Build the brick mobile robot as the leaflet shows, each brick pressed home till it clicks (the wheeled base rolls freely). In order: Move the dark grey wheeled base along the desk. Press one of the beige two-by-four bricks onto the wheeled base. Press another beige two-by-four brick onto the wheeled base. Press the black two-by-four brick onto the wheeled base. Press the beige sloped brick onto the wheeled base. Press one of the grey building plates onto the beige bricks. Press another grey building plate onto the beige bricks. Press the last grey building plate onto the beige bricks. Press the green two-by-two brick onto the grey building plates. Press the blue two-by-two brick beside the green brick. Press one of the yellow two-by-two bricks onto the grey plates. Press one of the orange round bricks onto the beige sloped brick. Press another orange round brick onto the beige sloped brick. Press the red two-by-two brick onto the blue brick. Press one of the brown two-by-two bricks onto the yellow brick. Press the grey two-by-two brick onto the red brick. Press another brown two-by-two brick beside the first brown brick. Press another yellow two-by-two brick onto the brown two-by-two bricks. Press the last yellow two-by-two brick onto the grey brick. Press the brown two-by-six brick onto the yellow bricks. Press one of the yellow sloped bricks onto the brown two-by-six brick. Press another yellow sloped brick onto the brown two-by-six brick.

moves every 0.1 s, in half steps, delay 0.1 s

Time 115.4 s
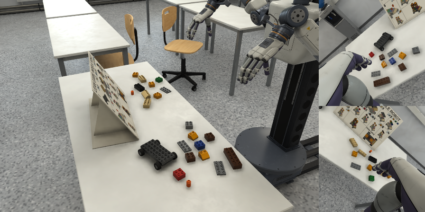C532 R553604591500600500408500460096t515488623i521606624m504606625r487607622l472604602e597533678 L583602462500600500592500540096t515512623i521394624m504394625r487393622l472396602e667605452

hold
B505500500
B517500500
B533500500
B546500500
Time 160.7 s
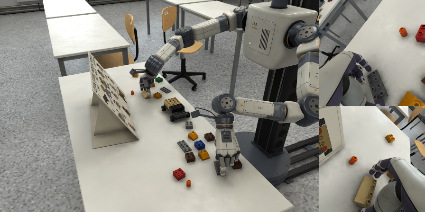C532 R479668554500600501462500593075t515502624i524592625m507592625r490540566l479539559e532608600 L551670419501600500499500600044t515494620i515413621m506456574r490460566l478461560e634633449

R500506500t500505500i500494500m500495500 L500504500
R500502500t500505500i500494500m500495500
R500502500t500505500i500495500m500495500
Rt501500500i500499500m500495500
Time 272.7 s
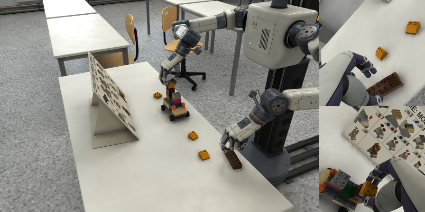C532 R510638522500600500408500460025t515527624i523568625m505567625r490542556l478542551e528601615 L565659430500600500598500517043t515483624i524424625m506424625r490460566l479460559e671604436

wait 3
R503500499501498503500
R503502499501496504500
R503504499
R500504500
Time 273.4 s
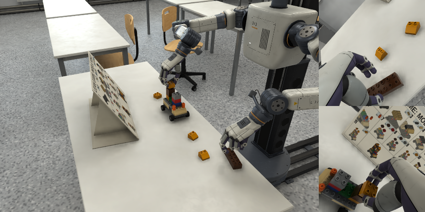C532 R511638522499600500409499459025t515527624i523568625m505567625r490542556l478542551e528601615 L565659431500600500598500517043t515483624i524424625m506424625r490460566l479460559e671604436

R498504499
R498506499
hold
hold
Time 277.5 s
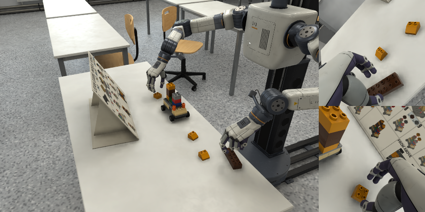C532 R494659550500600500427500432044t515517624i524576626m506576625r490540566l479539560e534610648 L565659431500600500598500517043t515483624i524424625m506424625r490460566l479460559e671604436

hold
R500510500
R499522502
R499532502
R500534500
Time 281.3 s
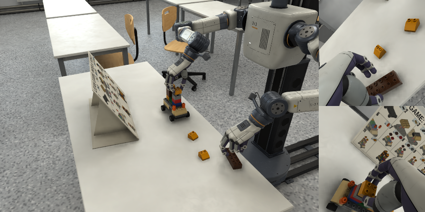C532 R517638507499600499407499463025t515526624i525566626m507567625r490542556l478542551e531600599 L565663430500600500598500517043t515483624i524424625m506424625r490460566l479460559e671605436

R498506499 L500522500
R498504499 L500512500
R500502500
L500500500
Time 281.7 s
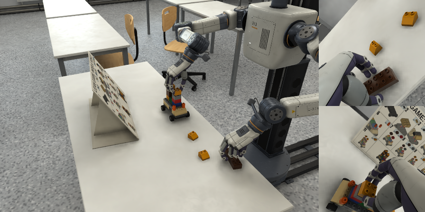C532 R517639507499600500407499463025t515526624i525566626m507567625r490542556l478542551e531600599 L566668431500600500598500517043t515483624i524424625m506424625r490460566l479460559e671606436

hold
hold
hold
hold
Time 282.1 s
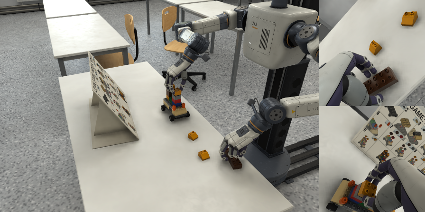C532 R517639507499600500407499463025t515526624i525566626m507567625r490542556l478542551e531600600 L566668431500600500598500517043t515483624i524424625m506424625r490460566l479460559e671606436

R500506500
R500512500
R500518500
R500522500
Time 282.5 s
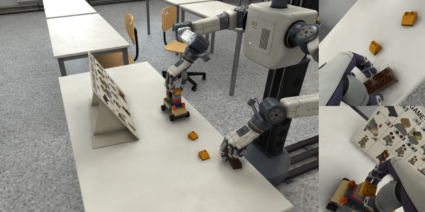C532 R517639507498600499407498463025t515526624i525566626m507567625r490542556l478542551e531601600 L566668431500600500598500517043t515483624i524424625m506424625r490460566l479460559e671606436

R500526500
R500524500
R499524502
hold
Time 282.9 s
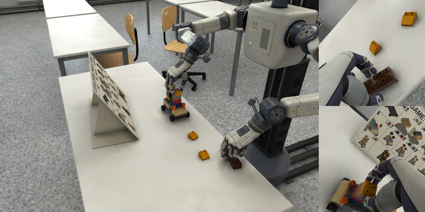C532 R517640507498600499407498463025t515526624i525566626m507567625r490542556l478542551e531602600 L566668431500600500598500517043t515483624i524424625m506424625r490460566l479460559e671606436

hold
hold
R500512500501500498500 Lt500495500i500505500m500505500
R500504500500500500500t502526492i497486496m499488496r500501500
R500502500t501509498i499495499m500496499 L496502499i500505500m500505500
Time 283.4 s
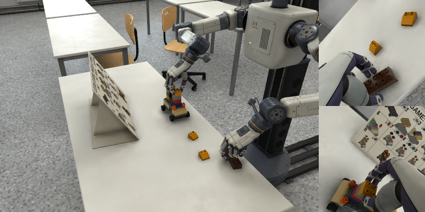C532 R517640507498600498407498463025t515526624i525566626m507567625r490542556l478542551e531602600 L566668431500600500598500517041t515482624i524425625m506425625r490460566l479460559e671606436

R500500500t500499500i500501500m500501500r500499500 L498502499t500497500i500505500m500505500
Rt500497500i501503500m500503500r500499500 Lt500497500i500505500m500505500
R500496500t500496500i500505500m500505500 L500498500t500497500i500505500m500505500
R500482500t500491500i500509500m500510500r500499504l500498504 L500482500t500501500i500505500m501500500
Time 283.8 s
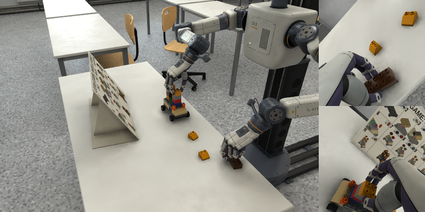C532 R517640507498600499407497463030t515524624i525568626m507569625r490542556l478542551e531601600 L565668431500600500598500517030t515477624i524432625m506432625r490460566l479460559e671606436

R501464503t500493500i499507500m500506500l500499503e496472499 L499466502t501489498i499505499m500505498r500500499
R500460521t500497500i499503500m500502500r500499507l501498505e492474518 L489456520t502475493i498509497m499510496r500500497l500500498
R497462547l500500503 L476452543500498500500t504465488i498514495m499515494
R493472588r500500504l500500503 L454444571500494500500t503468488i498515495r500500497l500500497
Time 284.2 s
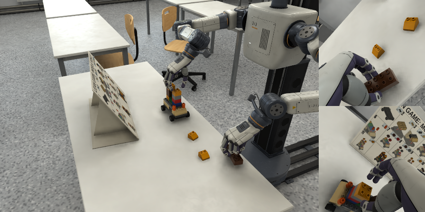C532 R517634508498600499407497463045t515517624i524576626m507577625r490541561l478540555e530598601 L565663432500600500598500517027t515476624i524434625m506434625r490459565l479460558e671605436

R488480620503500499500r500500502l500500502 L440440594500492500500t503468488i498517494m499517493r500500497
R488488641r500500502e490498634 L432438606500492500500l501499498
R489494644501498496500e502496644 L431442608501492498500r500500497l501499498e395524506
R491498646l500500501e516498652 L429444609501490498500
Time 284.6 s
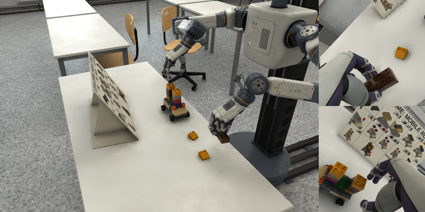C532 R515629531498600499407498463043t515517624i524576626m507576625r490540565l478540558e528597622 L554650450500600500597500522025t515474624i524434625m506434625r490460561l479460555e658610436

R489502644 L429446609500490500500r500499497l500500498
R490508634503498499500 L430450612500492500500
R493514620l501499501 L430450612500492500500r500499498l500500498
R494516589 L431454610498490499500
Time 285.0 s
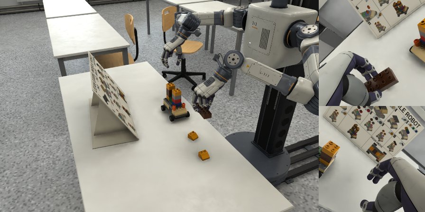C532 R514630561499600499408499462043t515517624i524576626m507576625r490540566l478540559e534597653 L539639473500600501596500529025t515475624i524434625m505434625r490459558l479459553e633613441

R496520558 L428458613500490500500
R498514527501500498500 L428464613500492500500r499499499l500499499e380480571
L428472611500492500500e388474579
L439486598500492500500
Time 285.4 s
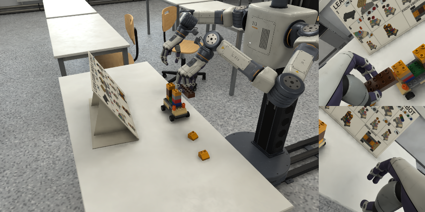C532 R513633575500600500408500461043t515517624i524576626m507576625r490540566l479539560e541598667 L524630497500600500594500535025t515475624i524434625m505434625r490458557l479459551e606611454

L451504579500494500500
L471522545
L488532517
L497524501
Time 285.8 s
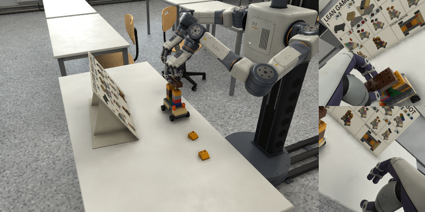C532 R513633575500600500408500462043t515517624i524576626m507576625r490540566l479539560e541598667 L514630514501600500592499539025t515475624i524434625m505434625r490458556l478458551e592610468

L500510500
hold
hold
L500500500502500501500
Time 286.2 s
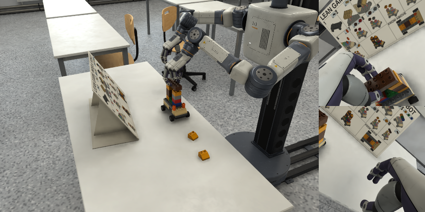C532 R513633575500600500408500462043t515517624i524576626m507576625r490540566l479539560e541598667 L514633514500600500592500539025t515475624i524434625m505434625r490458556l478458551e592611468

L499500502504500501500
L499502502
L498504499
L498504499
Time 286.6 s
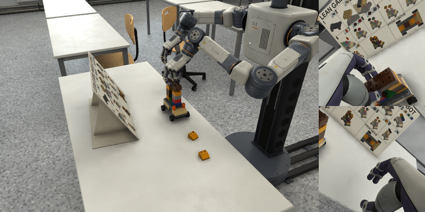C532 R513633574500600500408500462043t515517624i524576626m507576625r490540566l479539560e541598667 L513633515500600502592500539025t515475624i524434625m505434625r490458556l478458551e593612468

L499504497
L500504500
hold
Lt502467488m500516494r500499499
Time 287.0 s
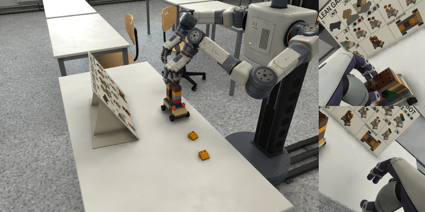C532 R513633575500600500408500462043t515517624i524576626m507576625r490540566l479539560e541598667 L513634514500600502592500539025t515475624i524434625m505434625r490458556l478458551e593612468

L500502500
hold
hold
L500508500
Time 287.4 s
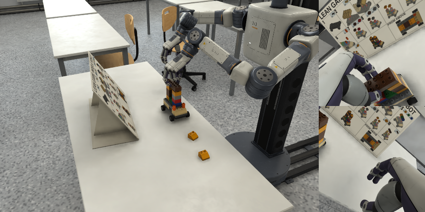C532 R513633575500600500408500462043t515517624i524576626m507576625r490540566l479539560e541598667 L513634515500600502592500539025t514475624i524434625m506434625r490457556l478458551e593612468

L500514500
L500522500
L500530500
L501536498
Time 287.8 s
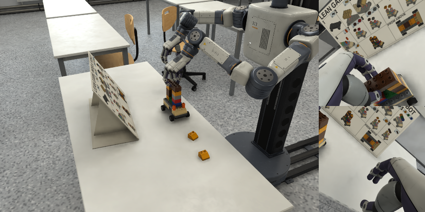C532 R513633575500600500408500462043t515517624i524576626m507576625r490540566l479539560e541598667 L513634515499600502592501539025t514475624i524434625m506434625r490457556l478458551e593613468

L501538498t504467488
L501534498
L501534498
hold
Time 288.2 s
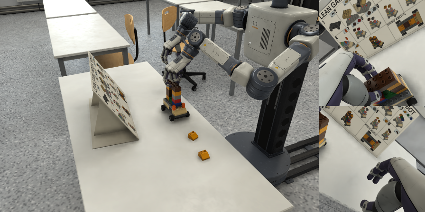C532 R514633575500600500408500462043t515517624i524576626m507576625r490540566l479539560e541598667 L513635515498600502592501539025t515474624i524434625m506434625r490457556l478458551e593614468

R494502498
hold
hold
L501518498501500498500
L500504500500500500500t503475492i498512497m500512496
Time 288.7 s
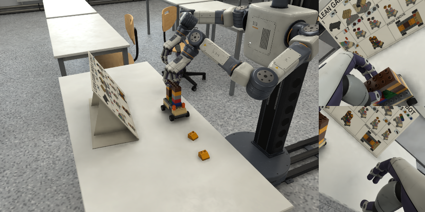C532 R513633575500600500408500462043t515517624i524576626m507576625r490540566l479539560e541598667 L513635515498600502592501539025t515474624i524434625m506434625r490457556l478458551e593614468

L500502500t501491498i499504499m500505499
L500502500t500501500i500499500m500499500
L500500500t500503500i500497500m500497500
L500498500t500504500i500495500m500495500
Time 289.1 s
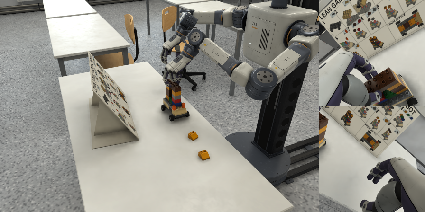C532 R513633575500600500408500462043t515517624i524576626m507576625r490540566l479539560e541598667 L513635515498600502592502539029t515477624i524433625m506433625r490457556l478458551e593614468

L500482500t500508500i500491500m500491500r500502504l500501504e497484497
L501466498t500506500i500494500m500493500r500501504l500501503
L507456483t500503500m500496500r500502507l501502506
L514462463t500499500l500501503
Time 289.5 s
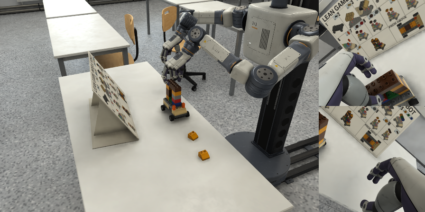C532 R513633575500600500408500462043t515517624i524576626m507576625r490540566l479539560e541598667 L513630515498600502592501539044t515483624i524425625m506424625r490459560l478459554e593611468

L527484425500498500500r500500503l500500503
L536510396r500500502l500500502
L541530381499498497500r500500502l501501502e584514430
L541538379l501500501e588512436
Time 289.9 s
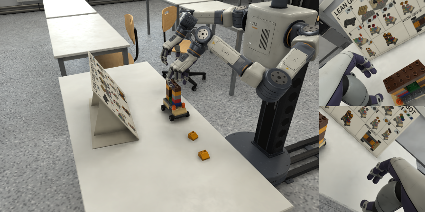C532 R513633575500600500408500462043t515517624i524576626m507576625r490540566l479539560e541598667 L519628497498600502592501540043t515482624i524425625m506424625r490459564l478460558e601610459

L541546381r500500501l501500501e592514444
L541552381500498500500r500500501e594514451
L540552383
L542554383499498497500
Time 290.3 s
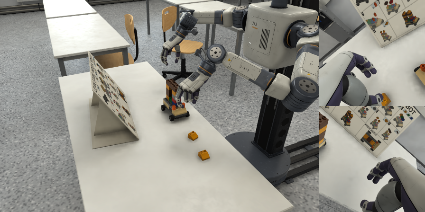C532 R513633575500600500408500462043t515517624i524576626m507576625r490540566l479539560e541598667 L527638472499600501591501541043t515482624i524425625m506424625r490460566l479461559e620613446

L541558385
L538562388500498500500
L536562396500498500500
L531556409498498499500
